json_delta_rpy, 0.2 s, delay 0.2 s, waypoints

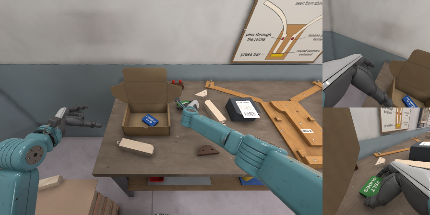R 690 -132 794, 65 37 -67, 49 -87 0, 46, tips 15 6 124, 15 90 126, 6 44 74. L 461 260 981, 55 -61 -57, -74 -67 0, 72, tips 15 12 123, 16 -106 124, 6 -44 75. Base. Head 0 48. Camera 140 0 1383, 67 0 -74, 0 -100 0

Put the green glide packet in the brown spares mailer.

{"right": {"position": {"x": 0.4, "y": 0.3, "z": 0.5}, "rotation": {"roll": 0.0, "pitch": 0.0, "yaw": 0.5}, "grip": 0.30, "thumb": {"thumb_x": 0.4, "thumb_y": 16.0, "thumb_z": -1.0}, "index": {"index_x": 0.5, "index_y": -15.3, "index_z": -0.1}, "middle": {"middle_x": 0.0, "middle_y": 0.1, "middle_z": -5.6}}, "left": {"position": {"x": 0.9, "y": 0.2, "z": -0.2}, "rotation": {"roll": 0.0, "pitch": -0.5, "yaw": 0.0}, "grip": 0.74, "thumb": {"thumb_x": 0.0, "thumb_y": -0.4, "thumb_z": 0.1}, "index": {"index_x": 0.2, "index_y": -0.1, "index_z": 0.4}, "middle": {"middle_x": -0.3, "middle_y": 0.3, "middle_z": 0.2}}, "base": {"forward": 0.1, "left": -0.4, "turn_left": 0.0}, "head": {"pan": 0.2, "tilt": 0.3}}
